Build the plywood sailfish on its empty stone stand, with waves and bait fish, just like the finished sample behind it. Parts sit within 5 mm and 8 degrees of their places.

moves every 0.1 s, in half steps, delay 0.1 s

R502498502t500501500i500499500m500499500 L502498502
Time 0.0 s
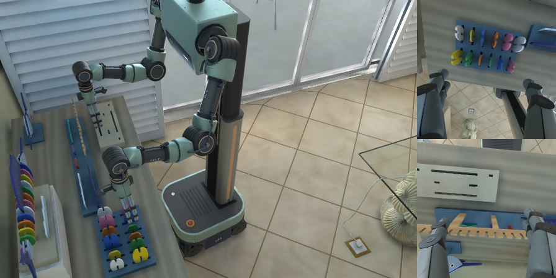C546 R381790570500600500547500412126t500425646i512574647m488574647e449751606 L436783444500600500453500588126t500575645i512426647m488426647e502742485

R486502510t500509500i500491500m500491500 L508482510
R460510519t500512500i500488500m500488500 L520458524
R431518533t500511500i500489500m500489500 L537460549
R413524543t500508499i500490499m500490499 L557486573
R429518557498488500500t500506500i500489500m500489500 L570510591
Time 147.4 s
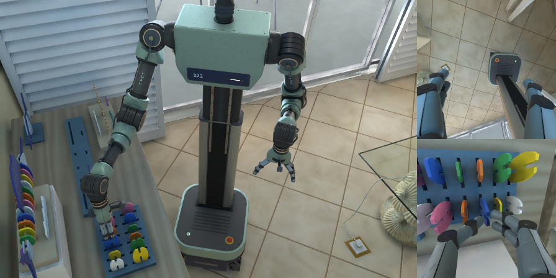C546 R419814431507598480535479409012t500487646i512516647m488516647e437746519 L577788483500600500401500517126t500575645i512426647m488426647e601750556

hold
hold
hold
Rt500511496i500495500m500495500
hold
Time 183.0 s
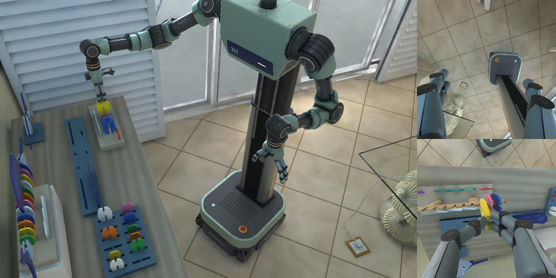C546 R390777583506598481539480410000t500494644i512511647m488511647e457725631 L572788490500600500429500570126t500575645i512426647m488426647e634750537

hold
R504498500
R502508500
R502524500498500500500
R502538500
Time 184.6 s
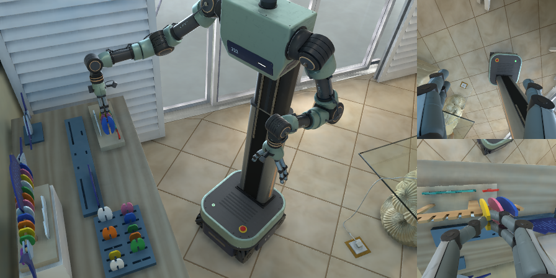C546 R390795583506598481539480410000t500494644i512511647m488511647e459730626 L572788490500600500429500570126t500575645i512426647m488426647e634750537

R502494500
hold
hold
hold
Rt500494501i500502499m500503499
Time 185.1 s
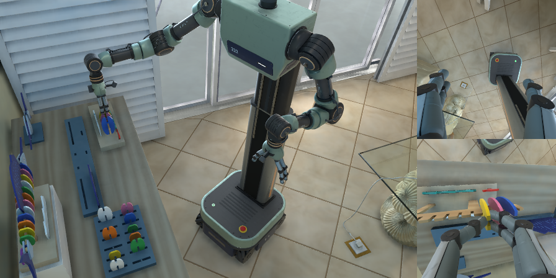C546 R390794583506598481538480410000t500494644i512511647m488511647e459730626 L572788490500600500429500570126t500575645i512426647m488426647e634750537

Rt500489501i500504499m500505498
Rt500487501i500505499m500507498
Rt500493501i500503500m500503499
Rt500501501i500500501m500499501
Rt500505500i500498500m500497501
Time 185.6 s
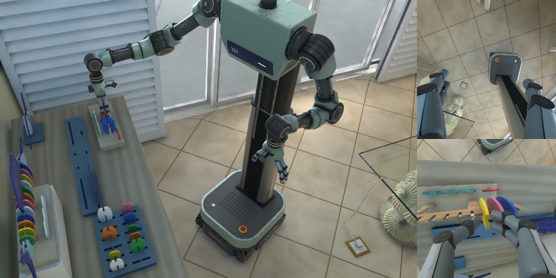C546 R390794583506598481538480410016t500482645i512515646m488516646e459730626 L572788490500600500429500570126t500575645i512426647m488426647e634750537

Rt500505500i500498500
hold
hold
hold
R502470500t500495500i500503500m500503500
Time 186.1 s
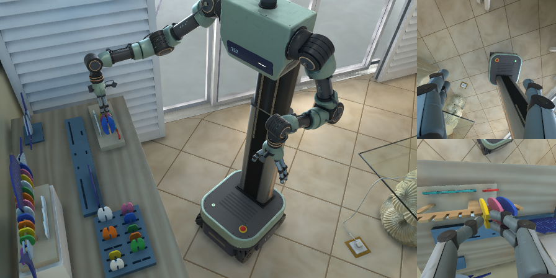C546 R390794583506598481538480410009t500487645i512513646m488513646e459730626 L572788490500600500429500570126t500575645i512426647m488426647e634750537

R506440498
R526422492500506500500
R554432485500516500500
R580480477500524498500
R593528468500530498500
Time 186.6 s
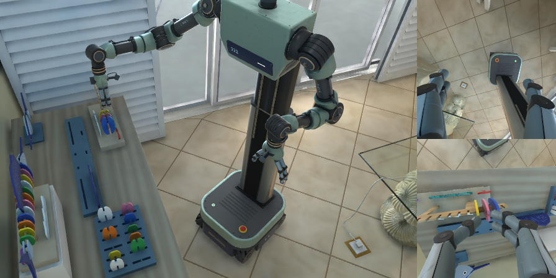C546 R399781580504598480530480407017t500482645i512516646m488516646e462729637 L572788490500600500429500570126t500575645i512426647m488426647e634750537

R585562453500536498500
R561572441498540498500
R529574426498540498500
R503570420500538498500
R487560420500534500500
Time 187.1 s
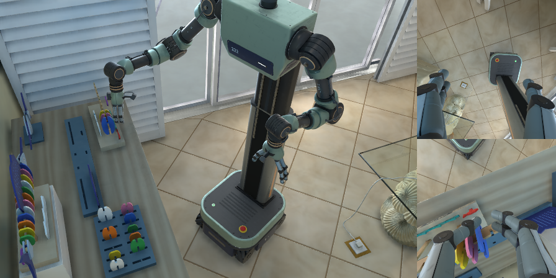C546 R411799564499598479497479402017t500482645i512516646m488516646e473742626 L572788490500600500429500570126t500575645i512426647m488426647e634750537

R481546434500526500500
R487526462500516500500
hold
hold
R502496504
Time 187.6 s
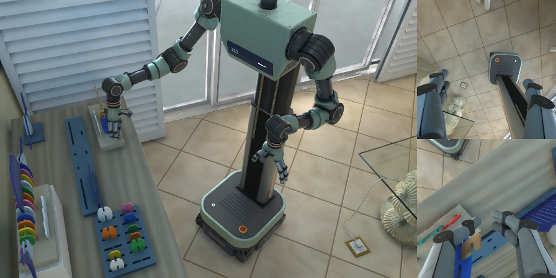C546 R408806555497598480484480403017t500482645i512516646m488516646e474744614 L572788490500600500429500570126t500575645i512426647m488426647e634750537

hold
hold
hold
R502500500
hold
